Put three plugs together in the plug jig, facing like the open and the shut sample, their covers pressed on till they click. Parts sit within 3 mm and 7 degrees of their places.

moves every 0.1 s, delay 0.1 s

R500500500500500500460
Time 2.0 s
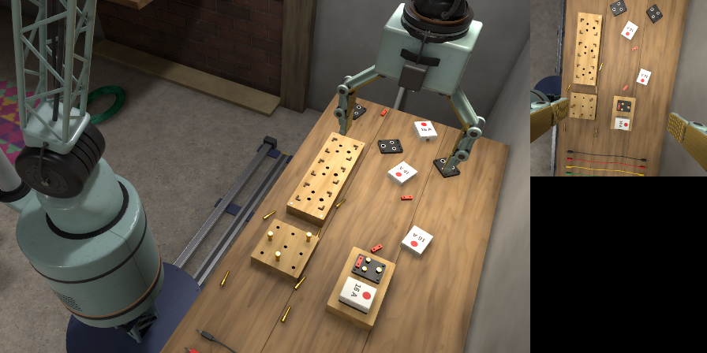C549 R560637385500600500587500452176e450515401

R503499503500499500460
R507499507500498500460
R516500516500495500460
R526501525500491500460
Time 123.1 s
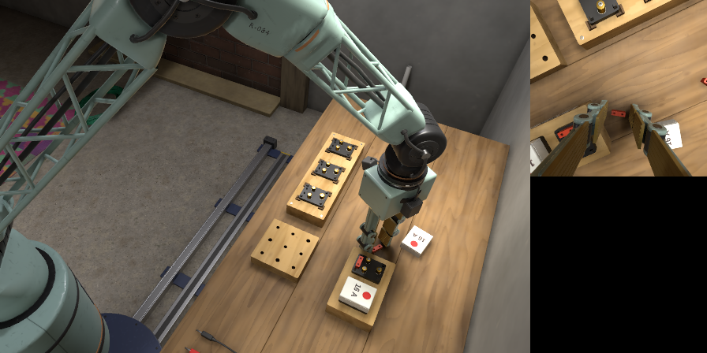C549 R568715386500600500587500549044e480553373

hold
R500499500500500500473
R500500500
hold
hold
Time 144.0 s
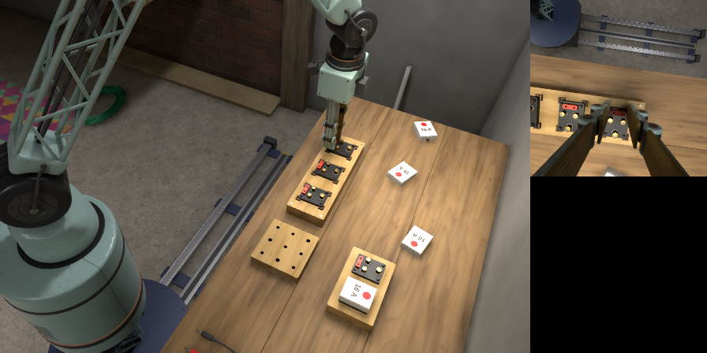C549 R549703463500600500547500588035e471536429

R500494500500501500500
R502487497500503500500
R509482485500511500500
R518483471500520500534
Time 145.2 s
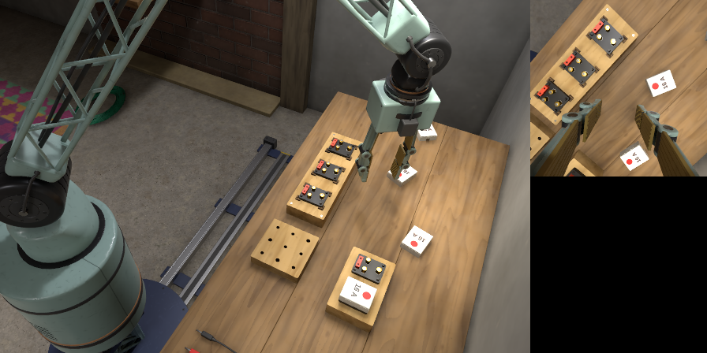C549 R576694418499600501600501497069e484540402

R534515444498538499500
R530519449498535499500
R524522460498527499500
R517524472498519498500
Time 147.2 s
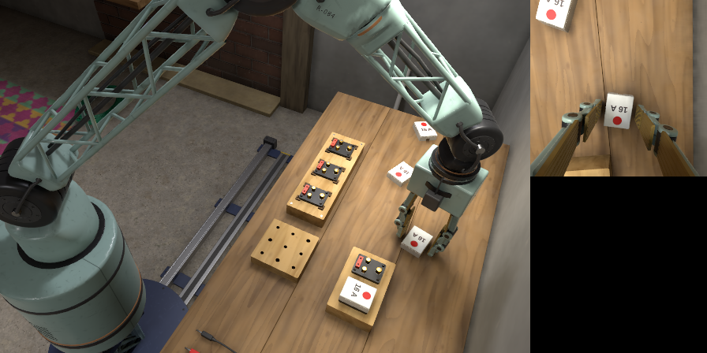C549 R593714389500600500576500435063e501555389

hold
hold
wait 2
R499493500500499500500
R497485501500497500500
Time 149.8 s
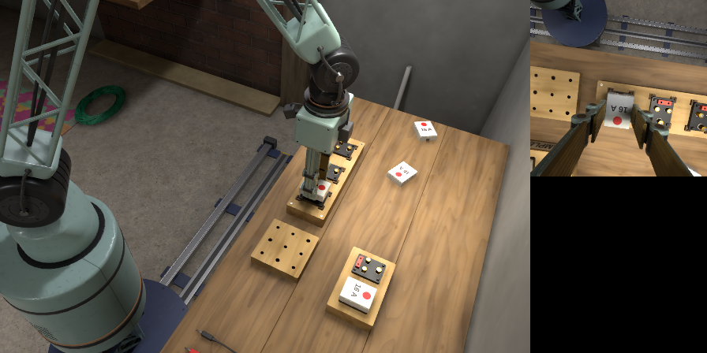C549 R533698417500600499547500588049e458524404

hold
hold
R500501501
R501503501501500500500
R501506500
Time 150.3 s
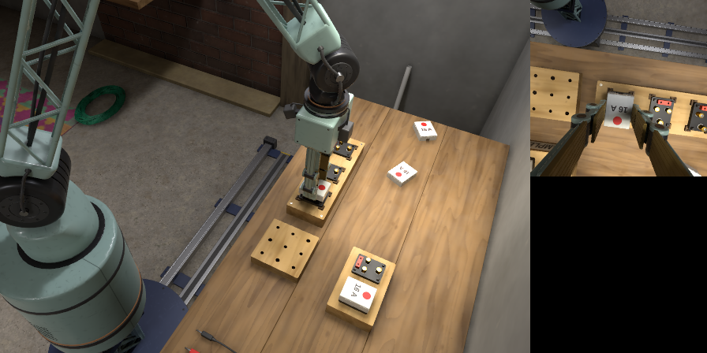C549 R533699418500600500547500588049e458524404

R500508500
R499509500
R500509500
R501508500
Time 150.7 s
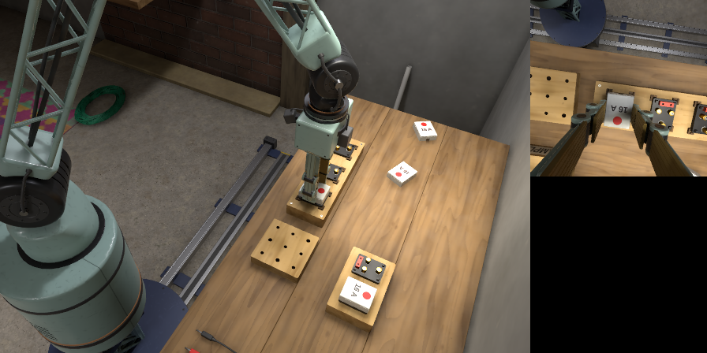C549 R533703418500600500547500588049e462525404

R500509500
R500512500
R500514500
R500515500
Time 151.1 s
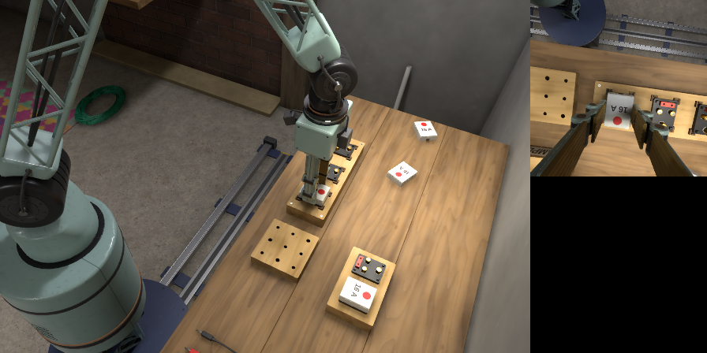C549 R533703418500600500547499588049e462525404

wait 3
R500508500
R500505500
R500502500
R500500500500500500511
hold
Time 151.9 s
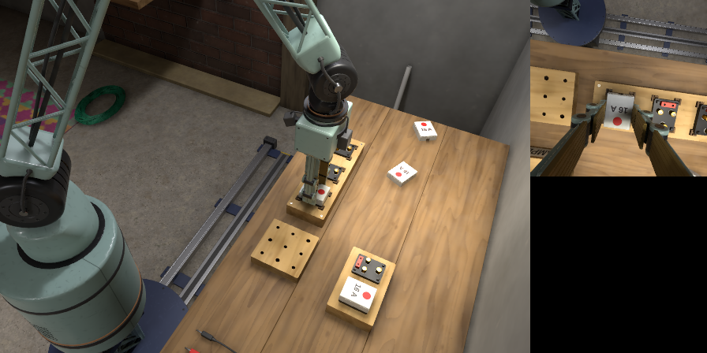C549 R533704418500600500547500588049e462526404

hold
hold
hold
hold
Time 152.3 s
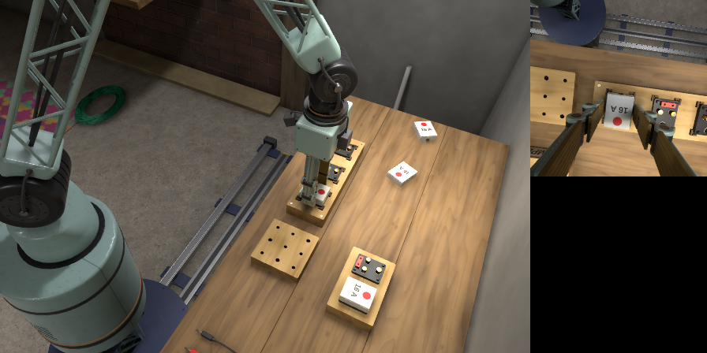C549 R533704418500600500547500588060e462526404

R500499500
R500493500
R501486501500501500500
R507480503500507500500
R516479506500514500508
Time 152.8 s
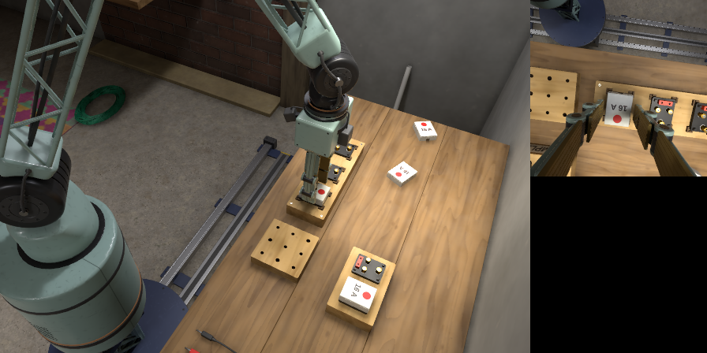C549 R534700418501600500548499588060e460524404

R527483510500524501500
R536488514500532501500
R541493517500537500500
R543496518500539499500
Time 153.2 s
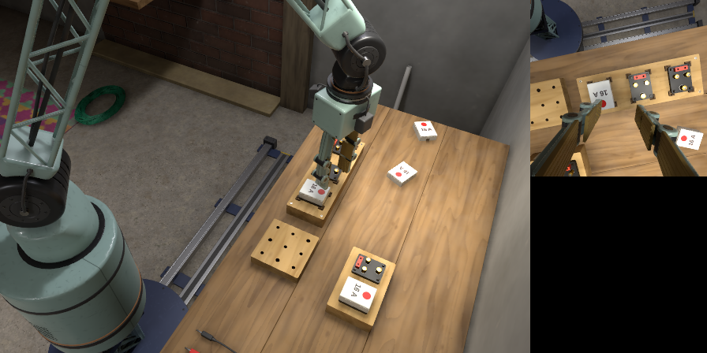C549 R548692424500600500582501557068e464527407

R544499517500540499500
R544502517501540499500
R543503517501539499500
R544505517500539498500
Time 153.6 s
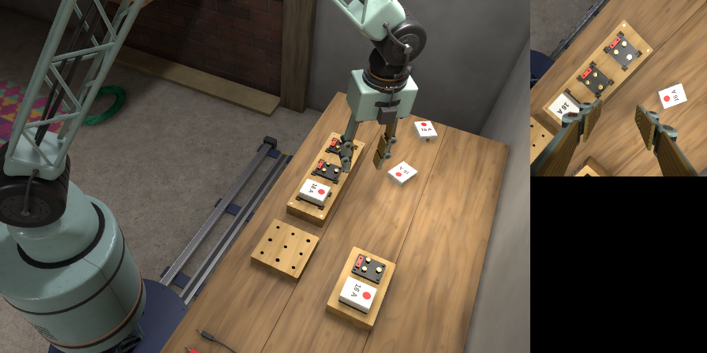C549 R565692430499600500600501508068e473533410

R544509518500539498500
R543512518501539498500
R542517516501537498500
R539520514500534498500
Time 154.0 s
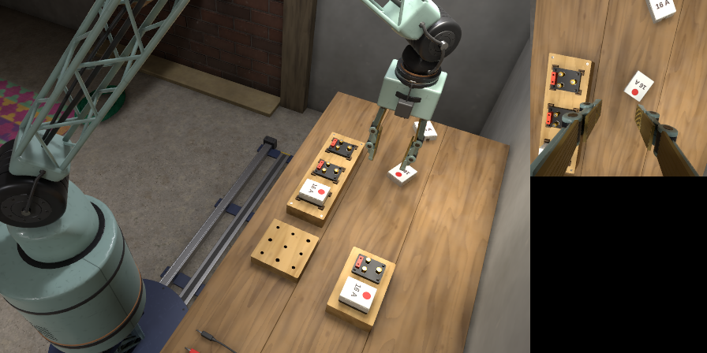C549 R585697438498600500584501445068e491548416

R531524512500528498500
R523526509501520497500
R513522505501511497500
R505516502501505498500
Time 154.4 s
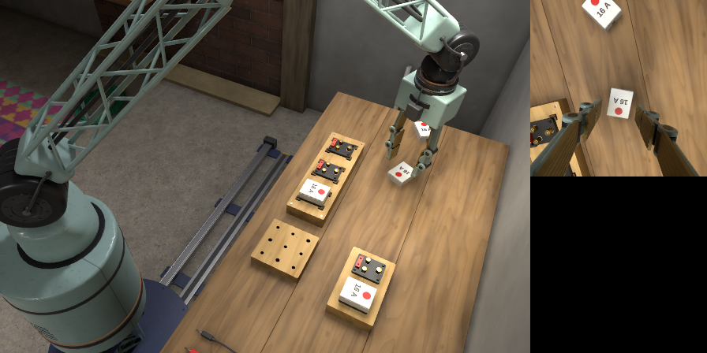C549 R595706443499600500562501422068e500558419

R501508500
hold
hold
hold
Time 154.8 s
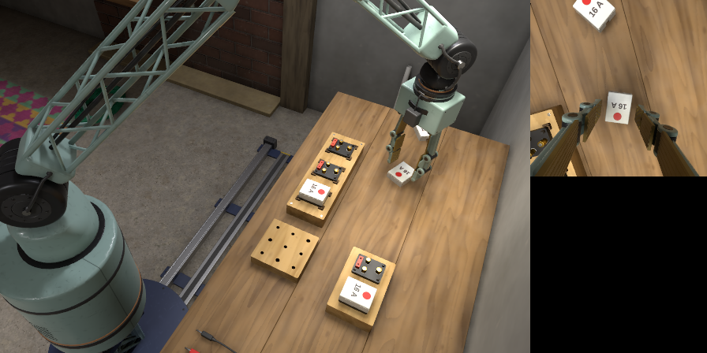C549 R596708443500600500561500421068e501558419

R500506500
R499512500
R499514500
R500510500
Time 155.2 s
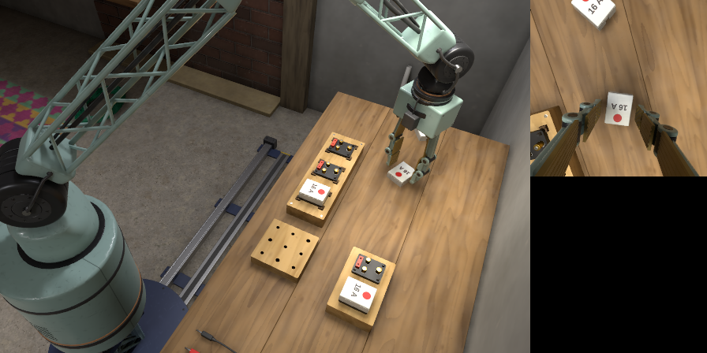C549 R595712443500600500561500421068e502560419

R500505500
R500502500
hold
R500500500500499500471
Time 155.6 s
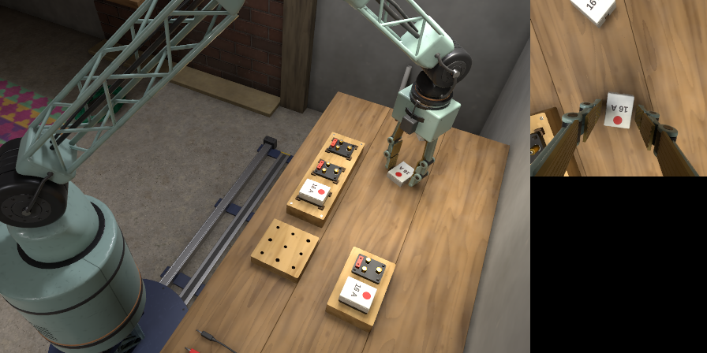C549 R595714443500600500561500421068e502560419

R500500500
hold
hold
hold
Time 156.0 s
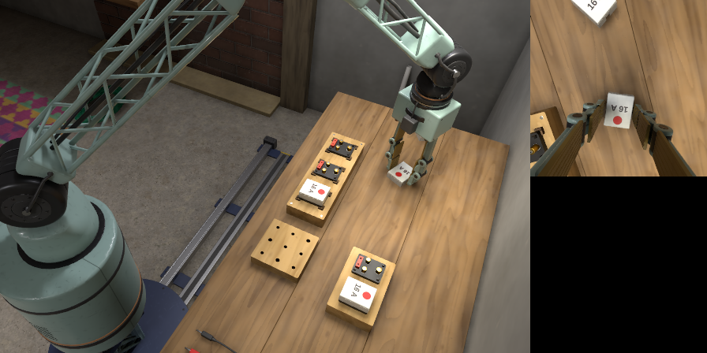C549 R595714443500600500562500422049e502560419

hold
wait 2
R500493500
R498485500500498500500
R492474499500491500500
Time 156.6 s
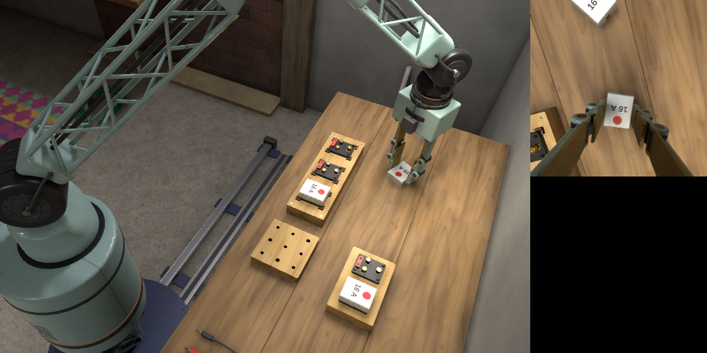C549 R596713443500600500562500422049e502560419

R485468499500483500500
R475467498500474500500
R469473498499467501500
R467481498499464501500
